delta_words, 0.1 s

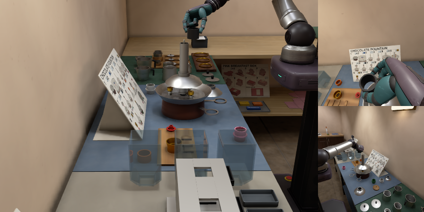R 135 261 1412, -17 71 -69, -97 0 23, 28, tips 13 16 124, 14 72 125, 6 45 63, -10 43 56, -22 41 51. Base. Camera 642, 0 39 92, 100 1 0

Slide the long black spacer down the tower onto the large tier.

R left 26 up 8 away 36 cw 1 close 16t502522496i504479495m500500500r500500500l500500500 B500500500
